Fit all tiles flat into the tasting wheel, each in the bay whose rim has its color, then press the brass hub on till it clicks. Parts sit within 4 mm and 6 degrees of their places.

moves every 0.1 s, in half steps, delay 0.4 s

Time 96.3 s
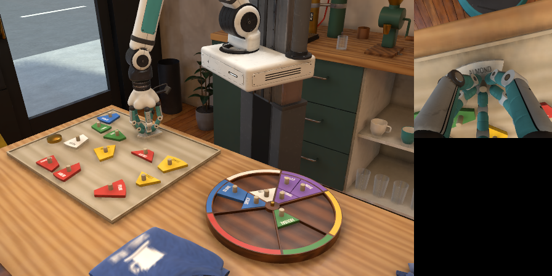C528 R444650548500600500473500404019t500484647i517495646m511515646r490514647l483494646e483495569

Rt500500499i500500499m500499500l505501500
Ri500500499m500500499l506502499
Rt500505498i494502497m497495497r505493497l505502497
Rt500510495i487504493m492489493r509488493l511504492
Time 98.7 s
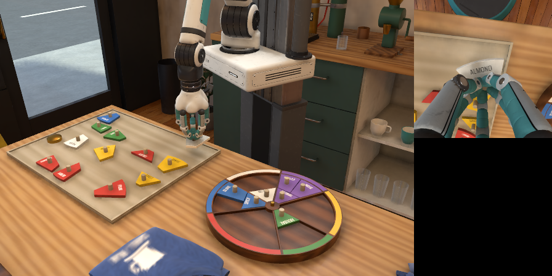C528 R489638509499600501506501400003t500492645i509496645m507508646r494507646l493497644e512488557

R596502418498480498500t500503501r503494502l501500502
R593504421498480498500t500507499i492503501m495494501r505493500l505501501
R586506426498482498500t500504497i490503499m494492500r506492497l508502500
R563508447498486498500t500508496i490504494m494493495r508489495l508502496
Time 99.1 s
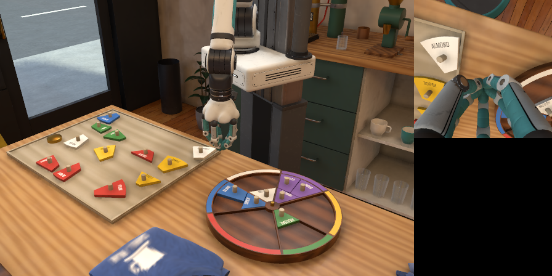C528 R510638491499600501521501402004t500491646i510496646m507508646r495508647l492498644e520491548

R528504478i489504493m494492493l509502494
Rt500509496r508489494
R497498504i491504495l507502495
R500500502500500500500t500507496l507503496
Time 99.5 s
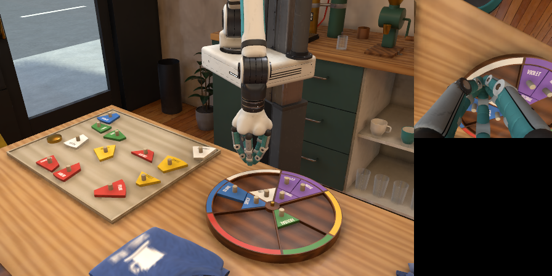C528 R530639473499600500535500406005t500490649i511496651m507509651r494509652l491497649e529498538

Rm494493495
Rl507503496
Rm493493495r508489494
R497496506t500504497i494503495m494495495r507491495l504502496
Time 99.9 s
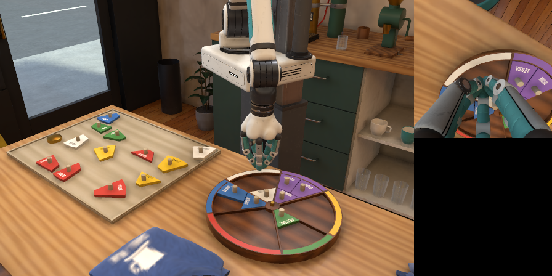C528 R534639470500600500537500407004t500490648i510497650m506508649r495508652l491498648e530499537

R495494507t500497498i502501497m499501497r502498497l497500498
R483494520t500490499i509498497m503507498r496506496l490498499
R464492535t500488499i511498498m504508499r495507495l488497500
R443490554500502500500t500491500m504507499r494508496
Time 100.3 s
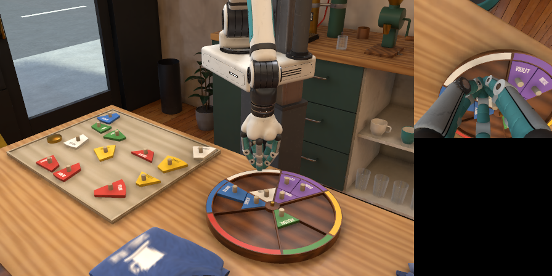C528 R534640470500600500537500407004t500491648i510497650m506508649r495509652l491498648e531499536

R424492571t500496500
R414496584500502500500i502499500l498499500
R409500589500502500500
R407504589i499499500l501500500
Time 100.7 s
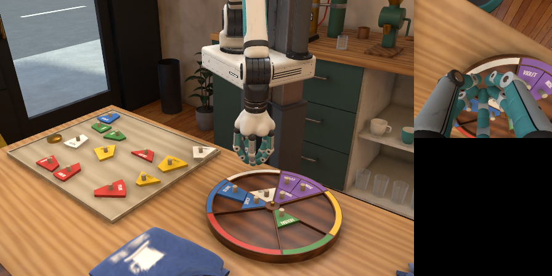C528 R528638475500600500537500407017t500481647i517496646m509514647r493511647l482496647e529497539

R410506585500502502500t500501500
R423508575
R442510560i499500500r499500500l502499500
R462508539502502502500m501500500
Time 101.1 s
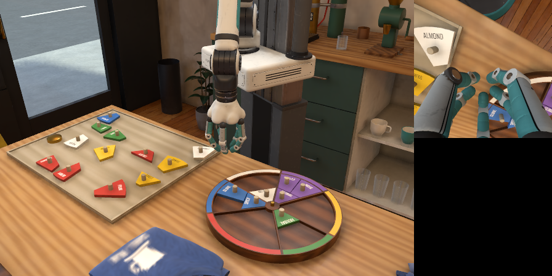C528 R509638493501600500536499407025t500478647i521494647m511517646r489516647l479494647e521491548

R479506521
R493504509
R499500504500500500500
R500498502
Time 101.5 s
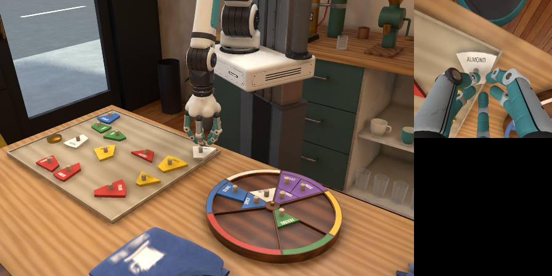C528 R494640508500600499535499406025t500479647i520494647m511517646r488516647l480494647e513489555

hold
hold
R499504504496500497500
R499512506491500493500
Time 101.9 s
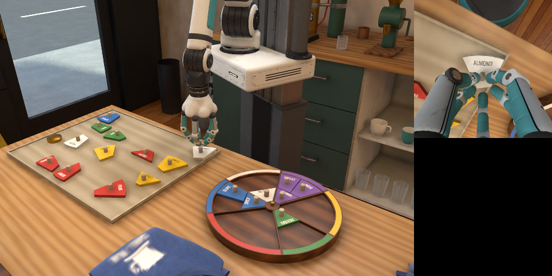C528 R492641509500600500534500406025t500479647i520494647m512517646r488516647l481494647e512489555

R495520505491500495500
R495526503
R500526502
R500522502
R499514504
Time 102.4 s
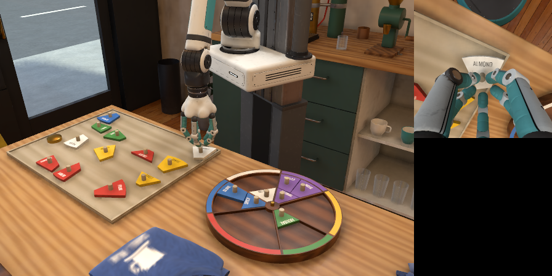C528 R492643509503600497534496406025t500479647i520494647m512517646r488516647l481494647e510490555

R499506504l501501500
Rt500504500i496501500m498497500r502497500l504502500
R502500502t500505500i495501500r503496500l506502500
Rt500505500m497496500r503496500
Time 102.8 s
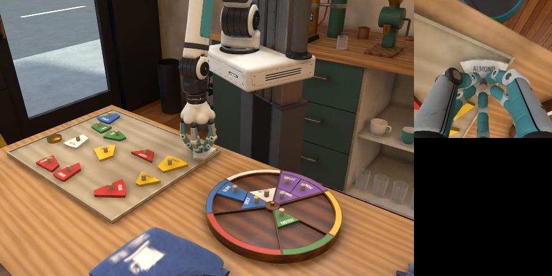C528 R492648510503600495534494406025t500479647i520494647m512517646r488516647l481494647e507493550

Rt500505500i495502500m497496500r503495500l506502499
Rt500505500i495502500m497496500r503495500l506502499
Rt500505500i495502500m497496500r503495500l506502500
Rt500505500m498498500r504495500l503501500
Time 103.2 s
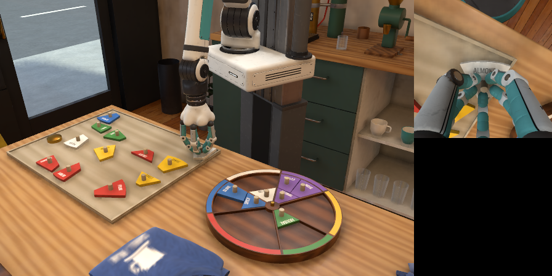C528 R491649510503600495534494406021t500482647i517494647m511515646r489515647l483495647e507493549

Rt500502499i496501498m498498499r503497498l503501498
Rt500506496i489503494m494492494r507491493l510503493
Rt500511492i483505488m490486489r511485487l517505488
Rt500513492i480506487m489484488r512483487l519506487
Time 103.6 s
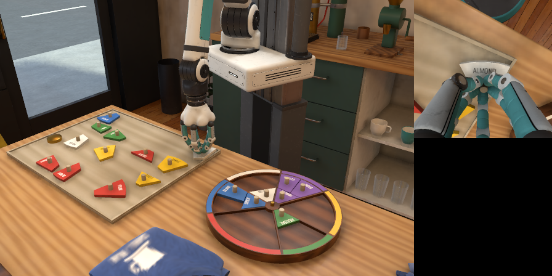C528 R492649510503600495534494406011t500487647i513496648m509512647r492511648l489496648e507493549

Ri481507487r511484487
R500490502l517507488
R500478502
R502466500
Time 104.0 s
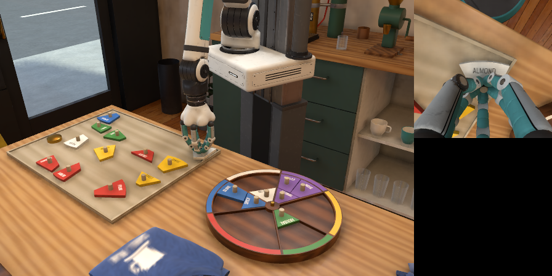C528 R492649510503600495534494406008t500489647i512496647m508511646r493509647l490496647e507493549

R506458499
R518460487500496500500
R533466473500494500500
R550476455502490500500
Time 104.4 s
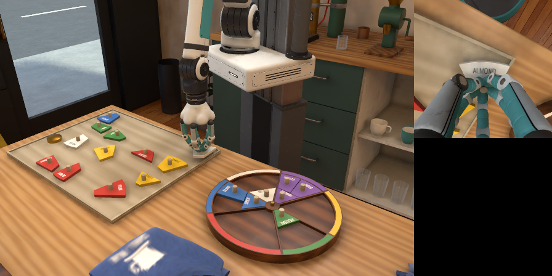C528 R491647510503600495534494406007t500489646i512496647m508510646r493509647l490497646e508492551

R566486439502486502500
R578492429502484502500
R582496426502484500500
R585498424502484500500
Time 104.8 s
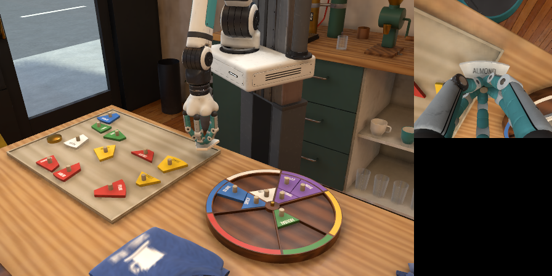C528 R495639506503600495536494407007t500489646i512496647m508510646r493509647l490497646e513488556

R585500424502484502500
R582502426502484502500r512486488
R580504427500484500500
R568508438500486500500
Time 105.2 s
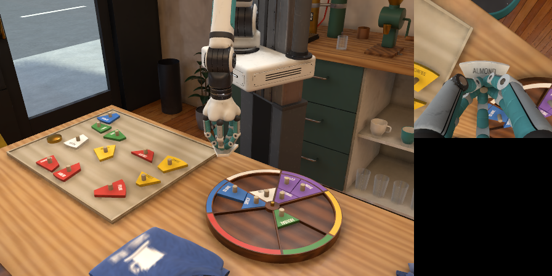C528 R511638491502600497547497412007t500489646i512496647m508510646r493509647l490497646e520491550

R554514454500490500500
R535518471500494498500
R517520484
R505518497498498500500
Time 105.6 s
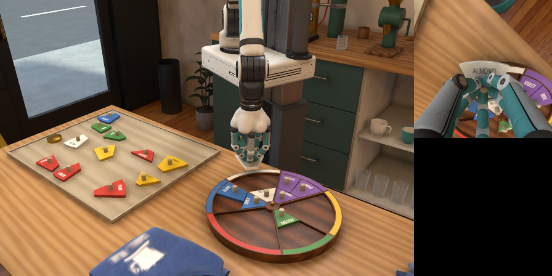C528 R529638474500600499557499418007t500489646i512496647m508510646r493509647l490497646e528497540

R502512500
R502506502
R500502502
hold
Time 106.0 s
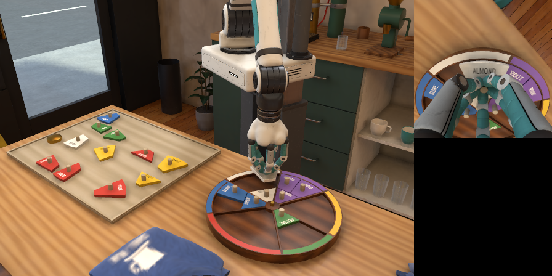C528 R538642466500600500561500421007t500489646i512496647m508510646r493509647l490497646e532502533

hold
R500498502502500500500
R500500500508502499500
R498504500514504500500
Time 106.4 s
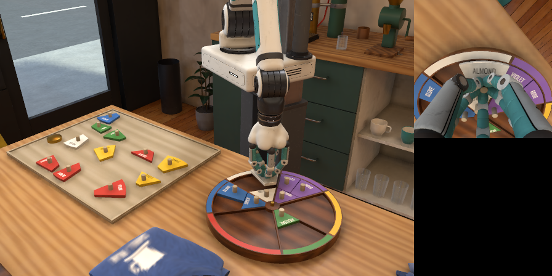C528 R538645466500600499562500421007t500489646i512496647m508510646r493509647l490497646e533503532

R499506496518504501500
R499506496518502501500
R501504494510500500500
R501502496
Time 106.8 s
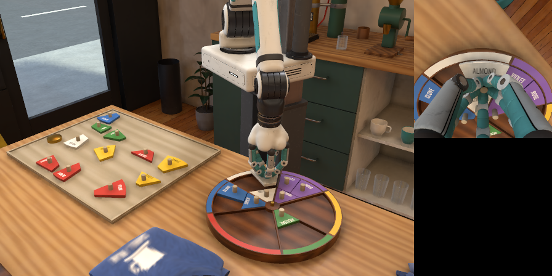C528 R538645466500600504561503421007t500489646i512496647m508510646r493509647l490497646e533504531

R500502502492500499500
R499504506484500500500
R503504509482500501500
R505504509484500501500
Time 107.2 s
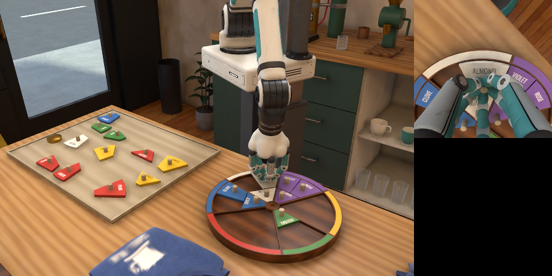C528 R538646465500599514560511421007t500489646i512496647m508510646r493509647l490497646e533509526

R503502507490500500500
hold
R499500504498500500500
hold
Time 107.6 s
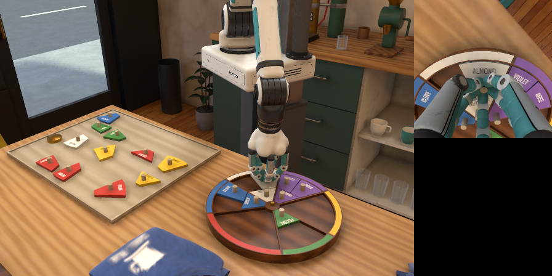C528 R538648465500600503560503420007t500489646i512496647m508510646r493509647l490497646e533507528

Ri482508487r511485488l517506489
hold
Rt500509495i486506491m492488492r508488492l513505492
Rt500503499i495502498m497496498r503496498l505502498
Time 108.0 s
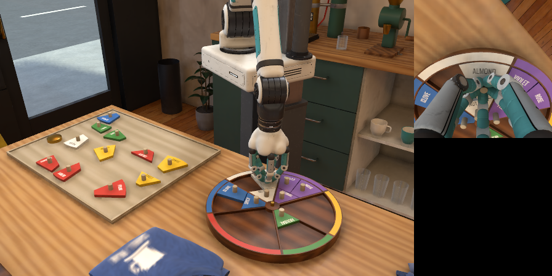C528 R538648466500600500560500420007t500489646i512496647m508510646r493509647l490497646e533506530

Rt500499500i500499500m501500500r500501500l500500499
Ri501500500l499500500
Rt500499499m500500499r500500499
Ri501500499m500500499r500500499l500500499
Rt500497499i503499499m501502499r499502499l498499499
Rt500497500m502503499l497499499
Rr499502499
Rm501501500r499501500l499499500
R500496502m500499501l499499501
R500486502m499499501
